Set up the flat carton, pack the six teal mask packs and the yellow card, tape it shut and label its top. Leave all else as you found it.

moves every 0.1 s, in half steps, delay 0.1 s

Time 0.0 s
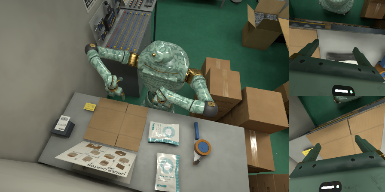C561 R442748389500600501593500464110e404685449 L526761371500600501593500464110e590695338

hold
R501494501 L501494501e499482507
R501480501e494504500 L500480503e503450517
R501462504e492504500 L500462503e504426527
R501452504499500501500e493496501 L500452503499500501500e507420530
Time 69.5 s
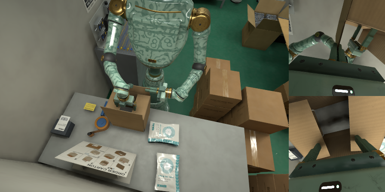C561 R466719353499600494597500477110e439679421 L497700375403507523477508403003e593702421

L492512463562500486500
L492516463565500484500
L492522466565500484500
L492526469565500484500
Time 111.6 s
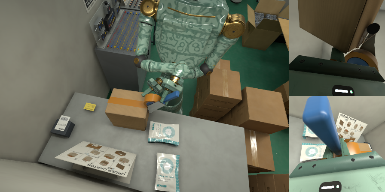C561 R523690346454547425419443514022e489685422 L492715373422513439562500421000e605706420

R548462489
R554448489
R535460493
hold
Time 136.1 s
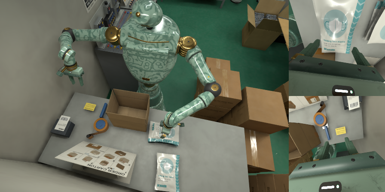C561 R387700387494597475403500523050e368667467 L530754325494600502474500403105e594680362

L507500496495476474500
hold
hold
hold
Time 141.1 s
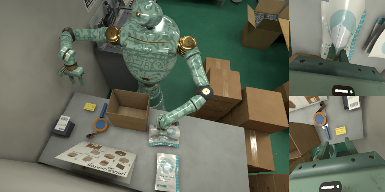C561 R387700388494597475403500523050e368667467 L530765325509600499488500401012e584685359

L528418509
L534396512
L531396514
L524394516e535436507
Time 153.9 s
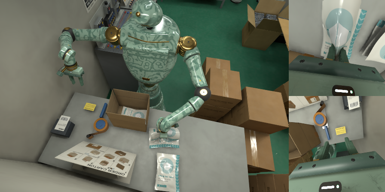C561 R387700388494597475403500523050e368666467 L530768322508600500495501400012e581687359

L501498501500500500495
L500500500500500500494
L500500500500500500494
hold
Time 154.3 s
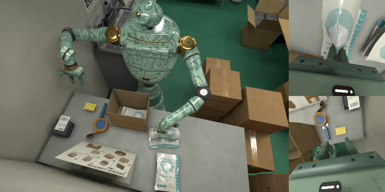C561 R387700388494597475403500523050e368666467 L530768322508600500495501400011e581687359

hold
hold
hold
hold
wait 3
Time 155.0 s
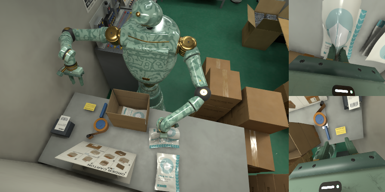C561 R387700388494597475403500523050e368666467 L530768322508600500495501400011e581687359

hold
hold
hold
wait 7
L503492500
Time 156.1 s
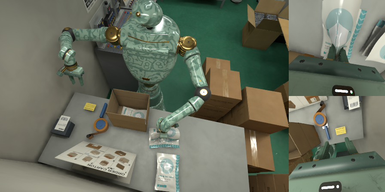C561 R387700388494597475403500523050e368666467 L530768322508600500495501400011e581687359

L514456503
L527416504500502500500
L531394506
L530392510501502499500
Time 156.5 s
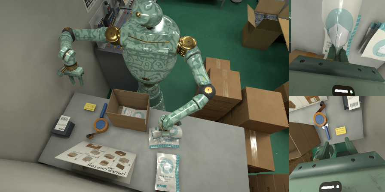C561 R387700388494597475403500523050e368666467 L533757322508600499494500400011e586682359

L524392513501502499500
L521390516501502499500
L514390520501502499500
L507390524501504499500
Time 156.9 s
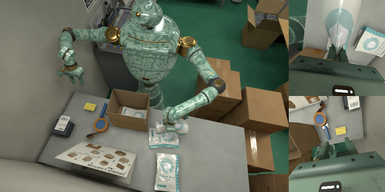C561 R387700388494597475403500523050e368666467 L538735324509600499493500400011e594669360

L498394530
L486396534501504499500
L471402539
L456408543500504500500
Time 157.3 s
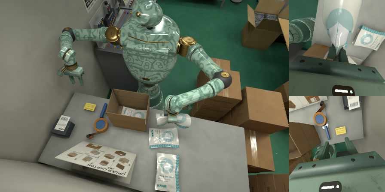C561 R387700388494597475403500523050e368666467 L536713330509600499491500400011e597658362

L439422549500504500500
L425436549501504499500
L415454547503504500500e432466485
L406470544501504501500
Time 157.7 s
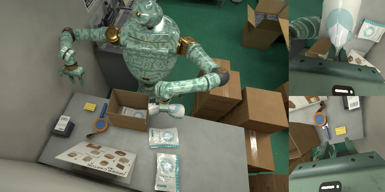C561 R388700388494597475403500523050e368666467 L523698340509600499488500401011e589648360

L401484542501504501500
L399494540500504500500
L398506539500504500500
L398514536500504503500
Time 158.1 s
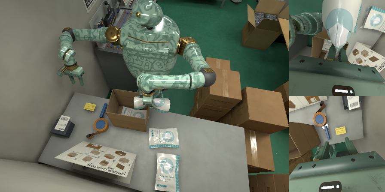C561 R387700388494597475403500523050e368667467 L502695348510600499486500401011e571645357

L398522533500504503500
L401530533
L404538533
L412548533
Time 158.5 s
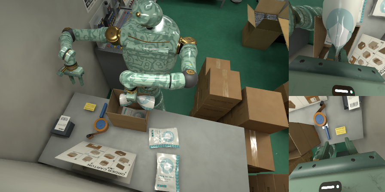C561 R387700388494597475403500523050e368667467 L478701356509600499483501401011e546649358

L445568521
L479590507
L500600497
L503600497
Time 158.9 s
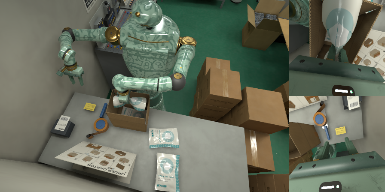C561 R387700388494597475403500523050e368667467 L471716359509600499483500401011e538656359

L501598499
L499598501
L500598500
L501598499
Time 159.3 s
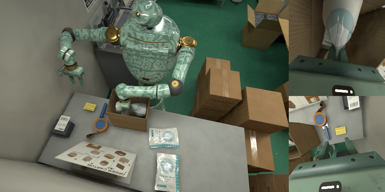C561 R387700388494597475403500523050e368667467 L471737359509600499483500401011e538669359

L503598500
L500596500
L500596500
L500594500
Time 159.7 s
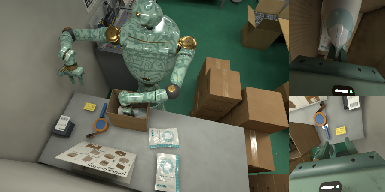C561 R387700388494597475403500523050e368667467 L471757359509600499483500401011e536682361

L501580499
L500558500499500501540
L500530500499500501540
L501510501500500500535
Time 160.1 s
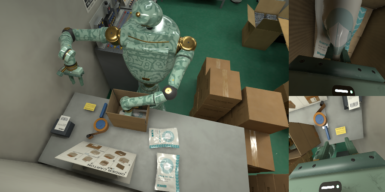C561 R387700388494597475403500523050e368667467 L471773359509600499483500401037e534693365

hold
hold
hold
hold
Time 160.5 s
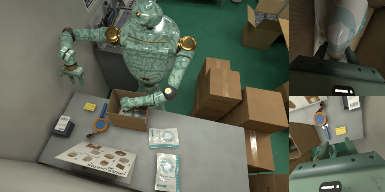C561 R387700388494597475403500523050e368667467 L471773359509600499483500402056e534693366

hold
L500498500
hold
L500496500500500500540
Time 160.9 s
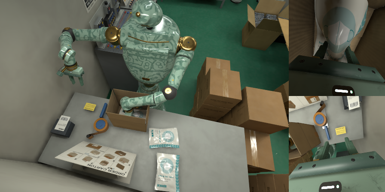C561 R387700388494597475403500523050e368667467 L471773359509600499483500401056e534693366

L500492500
L501476501500500500527
L501458501
L501434501
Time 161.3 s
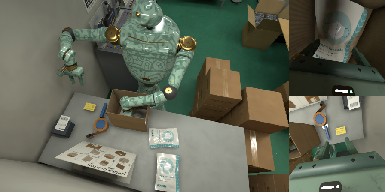C561 R387700388494597475403500523050e368667467 L471770359509600499483500401104e534692365

L501414501
L501400501
L501396501
L501396501
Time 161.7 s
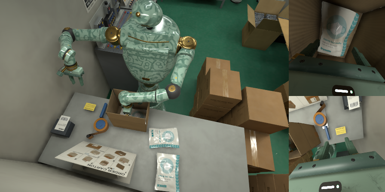C561 R387700388494597475403500523050e368667467 L471752359508600498483500401104e537682361

L501396501
L501396501
L501396501
L501396501
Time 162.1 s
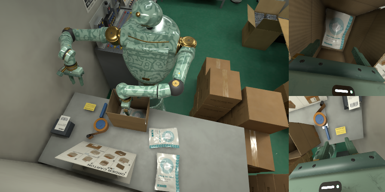C561 R387700388494597475403500523050e368667467 L471730359508600499483500401104e538668358

L501398501
L521414490
L555442468
L585466453500498500500
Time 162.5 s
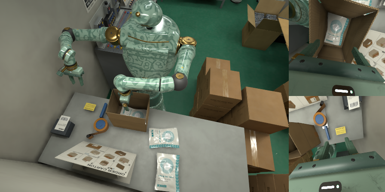C561 R387700388494597475403500523050e368667467 L474711357508600499483500401104e540655358

L598482448500496500500
L601492451500496500500
L599506456500496500500
L595522457499494499500
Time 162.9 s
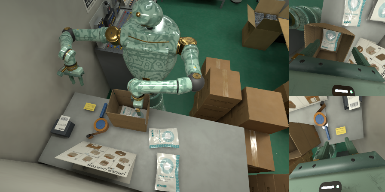C561 R387700388494597475403500523050e368667467 L494707347508600499486500401104e559652355

L591542458500494497500
L581562460501496499500
L568576461500496500500
L557584464500496500500
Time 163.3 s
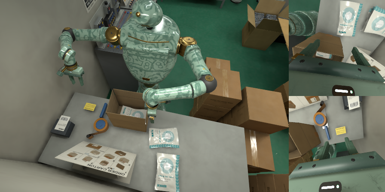C561 R387700388494597475403500523050e368667467 L514720337508600499489500401104e579659356

L548590464499496499500
L541594462499496499500
L534596464500496500500
L531598466500496500500
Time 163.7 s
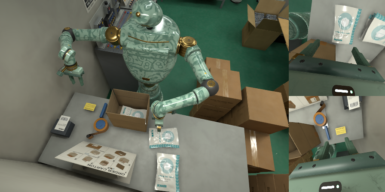C561 R387700388494597475403500523050e368667467 L523739330509600500492501400104e584669357

L530600468499496501500
L527602468499496501500
L524602471499496501500
L517580478
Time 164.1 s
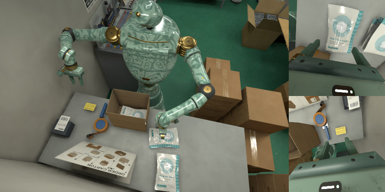C561 R387700388494597475403500523050e368667467 L529761323509600501495501400104e583682358

L509538489
L500506497497500500500
hold
hold
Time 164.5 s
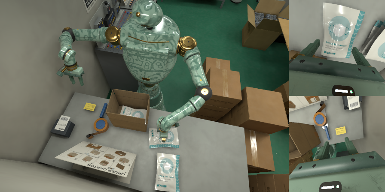C561 R387700388494597475403500523050e368667467 L530766322509600500495500400104e582684359

L500532494500496500500
L502564487500492500500
L500572486500492500500
L499560487500492500500
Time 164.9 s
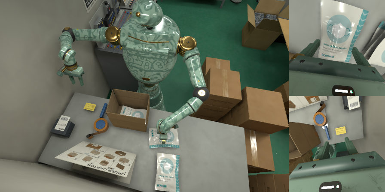C561 R387700388494597475403500523050e368667467 L530774320509600500498500400104e579688359

L499546493
L500534497
L500522500
L499518501499500501500
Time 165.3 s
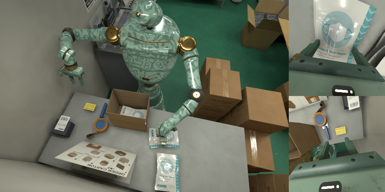C561 R387700388494597475403500523050e368667467 L530783319509600501501501400104e574695360

L500512500
L500508500
L500506500
hold
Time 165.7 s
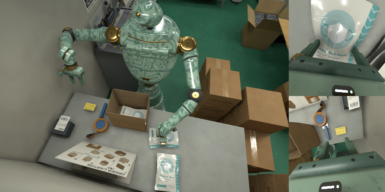C561 R387700388494597475403500523050e368667467 L530785319509600500501500400104e573696361

hold
L501504501
L501506501500500500490
L501508501500500500490
L500506500500500500490
L500504500500500500490
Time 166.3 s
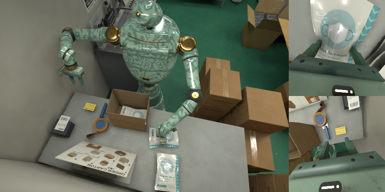C561 R387700388494597475403500523050e368667467 L530786319509600501501501400095e573697361

L501506499499500499490
L503506500497500500490
L503506500499500501490
L501506499500500500490
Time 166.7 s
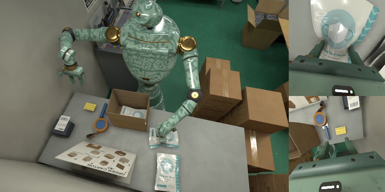C561 R387700388494597475403500523050e368667467 L530786319509600501501501400077e573697361

L503508497499500499490
L501508499497500500490
L501506499499500501490
L503506497499500501490
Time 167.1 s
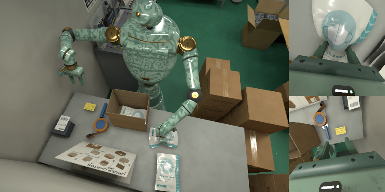C561 R387700388494597475403500523050e368667467 L530786319509600501501501400061e573697361

L503508497499500499490
L503506500499500499490
L503506500499500499490
L501506499497500500490
